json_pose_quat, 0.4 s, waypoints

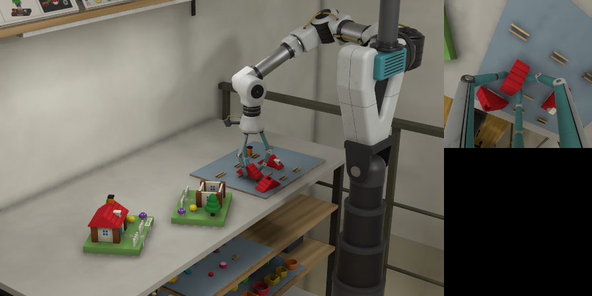R 471 -42 37, 0 0 -100, 8 -100 0, 34, tips 0 -32 199, 14 12 198, -16 12 198. Base. Camera -922 1676 1001, 62 -69 -37, -75 -66 0
{"arm": {"position": [0.471, -0.042, 0.037], "rotation": [0.002, 0.999, 0.040, -0.002], "gripper": 0.034, "thumb": [0.000, -0.032, 0.199], "index": [0.014, 0.012, 0.198], "middle": [-0.016, 0.012, 0.198]}, "base": [0.000, 0.000, 0.000]}

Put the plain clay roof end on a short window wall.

{"arm": {"position": [0.466, 0.003, 0.092], "rotation": [0.000, 0.976, -0.220, -0.002], "gripper": 0.019, "thumb": [0.000, -0.019, 0.196], "index": [0.011, 0.000, 0.196], "middle": [-0.014, 0.004, 0.196]}}
